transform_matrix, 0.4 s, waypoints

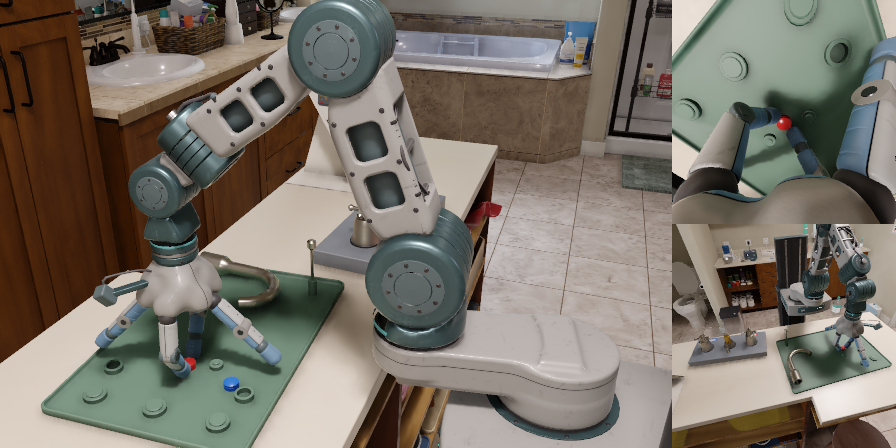R 541 53 23, 0 0 -100, 19 -98 0, 19, tips 0 -19 158, 124 0 138, 0 18 157, -124 0 139. Base. Camera 83 696 589, 31 -85 -43, -94 -34 -1
matrix: 0.982 0.187 -0.002 0.541 0.187 -0.982 0.004 0.053 -0.001 -0.004 -1.000 0.023; gripper: 0.019; thumb: 0.000 -0.019 0.158; index: 0.124 0.000 0.138; middle: 0.000 0.018 0.157; ring: -0.124 0.000 0.139
base: 0.000 0.000 0.000

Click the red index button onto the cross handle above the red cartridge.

matrix: 0.983 0.185 -0.003 0.542 0.185 -0.983 0.000 0.052 -0.003 -0.001 -1.000 0.022; gripper: 0.002; thumb: 0.000 -0.015 0.155; index: 0.116 0.000 0.145; middle: 0.000 0.012 0.154; ring: -0.114 0.000 0.146
